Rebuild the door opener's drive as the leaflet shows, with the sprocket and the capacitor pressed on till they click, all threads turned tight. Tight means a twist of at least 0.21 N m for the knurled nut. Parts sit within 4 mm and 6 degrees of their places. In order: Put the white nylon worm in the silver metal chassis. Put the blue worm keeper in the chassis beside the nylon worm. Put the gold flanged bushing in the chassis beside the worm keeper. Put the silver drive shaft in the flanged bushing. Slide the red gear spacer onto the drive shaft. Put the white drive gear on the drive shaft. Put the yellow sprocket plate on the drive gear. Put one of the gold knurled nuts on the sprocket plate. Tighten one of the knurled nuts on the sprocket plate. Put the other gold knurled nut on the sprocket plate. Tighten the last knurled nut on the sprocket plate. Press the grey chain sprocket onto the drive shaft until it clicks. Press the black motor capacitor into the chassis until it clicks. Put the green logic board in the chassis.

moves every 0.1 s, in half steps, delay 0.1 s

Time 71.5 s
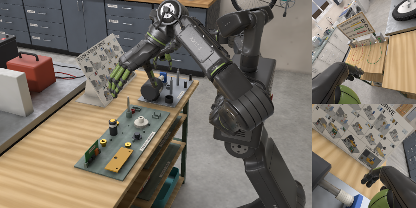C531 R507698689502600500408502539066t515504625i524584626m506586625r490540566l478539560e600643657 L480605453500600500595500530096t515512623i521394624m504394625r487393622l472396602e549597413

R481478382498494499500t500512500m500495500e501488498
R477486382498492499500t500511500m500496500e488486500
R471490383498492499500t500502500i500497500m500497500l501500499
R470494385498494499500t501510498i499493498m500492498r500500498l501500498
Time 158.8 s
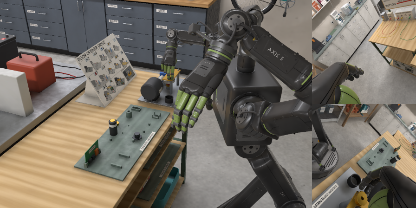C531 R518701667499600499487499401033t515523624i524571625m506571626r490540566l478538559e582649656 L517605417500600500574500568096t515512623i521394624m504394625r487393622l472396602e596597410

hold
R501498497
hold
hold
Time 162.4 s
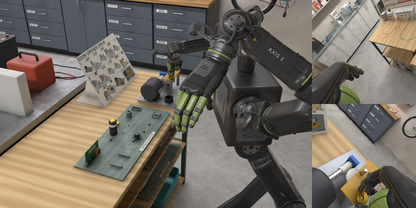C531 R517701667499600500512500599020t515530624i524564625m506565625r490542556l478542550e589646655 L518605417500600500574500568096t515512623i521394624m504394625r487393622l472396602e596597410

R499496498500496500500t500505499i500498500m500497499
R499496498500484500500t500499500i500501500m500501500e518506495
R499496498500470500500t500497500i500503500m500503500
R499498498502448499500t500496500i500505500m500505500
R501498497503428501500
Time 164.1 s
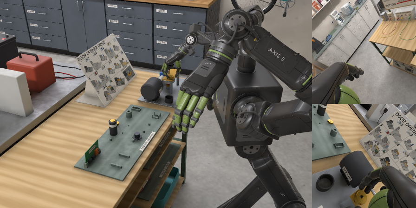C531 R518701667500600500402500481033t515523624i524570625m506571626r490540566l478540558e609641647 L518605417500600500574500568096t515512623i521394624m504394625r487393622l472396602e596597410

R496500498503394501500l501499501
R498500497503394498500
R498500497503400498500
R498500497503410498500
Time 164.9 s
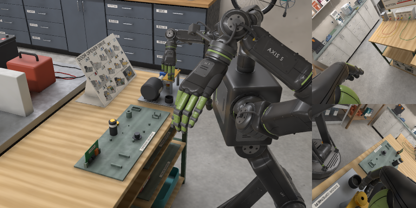C531 R518701667499600499491499400033t515523624i524570625m506571626r490540566l479539559e580645657 L517605417500600500574500568096t515512623i521394624m504394625r487393622l472396602e596597410

R500498500502498499500
hold
hold
hold
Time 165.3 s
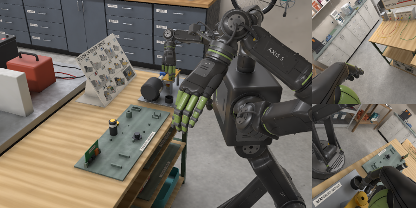C531 R518701667500600500497500400033t515523624i524570625m506571626r490540566l479539559e578645657 L518605417500600500574500568096t515512623i521394624m504394625r487393622l472396602e596597410

Rt500507500i500494500m500492500
R499500498t500511500i500489500m500489500
R499500498502502499500t500503499i500499500m500498499
R499498498502504499500t501508498i499499499m500497498r500500498l500500499
R500498500500516500500t502515495i498496498m500494496r500500497l500500497
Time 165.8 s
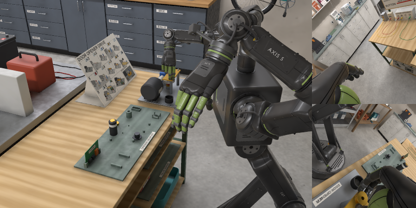C531 R518701667500600500496501400023t515528624i524565625m506566626r490540566l479539559e578645657 L518605417500600500574500568096t515512623i521394624m504394625r487393622l472396602e596597410

R500498500498530501500t501512497i499496499m500494498r500500497e524508496
R499498498497552499500t501512497i499494499m500493498r500500497l501501497
R499496498497572499500r500500497
R500496500500588500500r500500497l501501498
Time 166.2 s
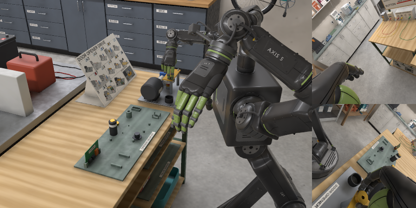C531 R518701667501600500474500404021t515530624i523565625m506566625r490540563l479539556e584646656 L517605417500600500574500568096t515512623i521394624m504394625r487393622l472396602e596597410

R500496500500600500500t501512496m500492497r500500497l500500498e589502471
R498496501498606501500t501514496i499492498m500491497l500500498
R498496501497606502500t501516495i499491497m500490496r500501497l500500498
R498496501498596501500t501517495m499490496l500501498
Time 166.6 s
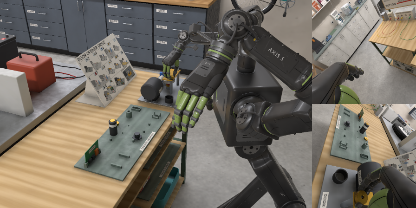C531 R518701667501600500417501444020t515530624i524566625m506566625r490540559l479540553e601646651 L518605417500600500573500568096t515512623i521394624m504394625r487393622l472396602e596597410

R498496501500588500500e544452472
R497496502501580502500r500501499l500501499
R497496502501570502500
R496496501498562501500e502452492
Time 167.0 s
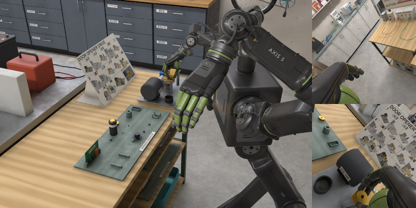C531 R518701667501600499401501513020t515530624i524565625m506565625r490541557l478541551e611632644 L518605417500600500573500568096t515512623i521394624m504394625r487393622l472396602e596597410

R496496501498560501500r500501499e496482498
R497498499497564499500t500512497i499494499m500494498
R497498499499568498500t501513496i499494498r499501499e490516510
R496498498499574498500t501515495i499492498m500492497r499501499
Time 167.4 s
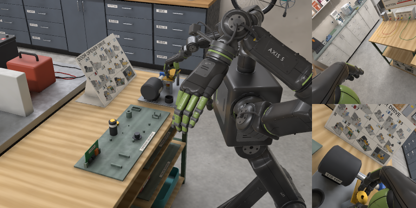C531 R518701667500600499414501551020t515530624i524565625m506565625r490542556l478542551e610630644 L518605417500600500574500568096t515512623i521394624m504394625r487393622l472396602e596597410

R496498498499586498500t501514496i499493498m500493497
R494500499499598498500t501516495m500492497
R494500499499596498500t502517494i498492497m500491496e428526540
R497500499499584498500
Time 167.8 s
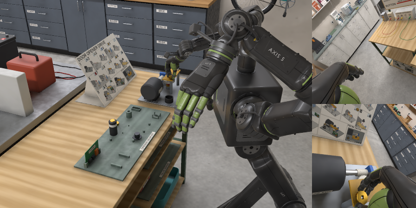C531 R518701667500600499460501592020t514530624i524564625m506565625r490543556l478542551e602635650 L518605417500600500574500568096t515512623i521394624m504394625r487393622l472396602e596597410

R497500499499564498500
R499498498499546498500t503518494m500492497
R499498498499524498500
R499498498499508498500
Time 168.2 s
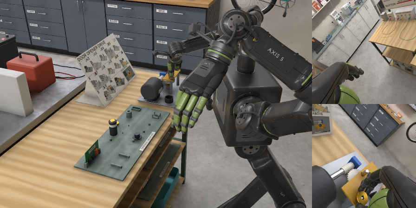C531 R517701667499600500509500600020t514530624i524564624m506564625r490543556l478542551e590638655 L517605417500600500574500568096t515512623i521394624m504394625r487393622l472396602e596597410

Rt502513497i499496499m500495499
Rt502512497
Rt502510497i499496499m500496498
Rt501504499i500498499m500498499
R499500498500498500500t500499500i500501500m500501500
R499498498500486500500t500497500i500503500m500503500
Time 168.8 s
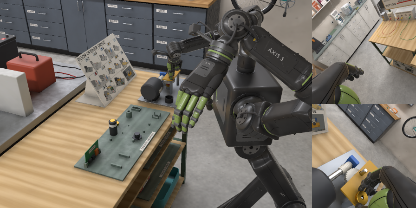C531 R517701667500600500512500599021t514529624i524565625m506565625r490543556l478542551e588639655 L518605417500600500573500568096t515512623i521394624m504394625r487393622l472396602e596597410

R499498498500472500500t500496500i500504500m500504500
R499498498500450500500
R500498500501430502500t500497500i500501500m500502500r500499502l500499501e567488474
R502498499501412502500i500501500r500499504l501498503
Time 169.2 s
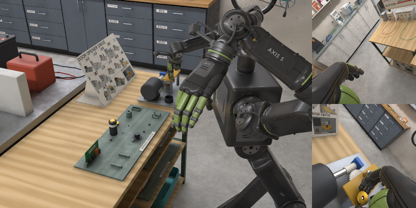C531 R517701667500600499491501600029t514525624i524569625m506569625r490543556l478542551e594637653 L518605417500600500574500568096t515512623i521394624m504394625r487393622l472396602e596597410

R502498499503402501500t501498500l501498505
R502498499503404501500r500499506
R500498500501416502500i500501500m501501500r500500504e528446474
R498498501502426503500r500501503l500500502e496418481
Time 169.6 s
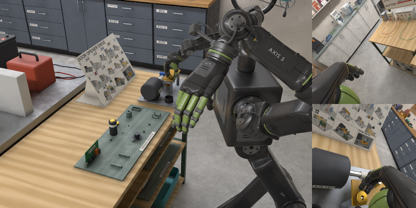C531 R518701667501600499431501572032t515523624i524570625m506570625r490541561l479539556e608632646 L518605417500600500574500568096t515512623i521394624m504394625r487393622l472396602e596597410

R497496502502438503500i500501501r500500502e479420488
R498496504502448503500l500500502
R499496506501452502500
R499498503503452501500r500499501l501500502
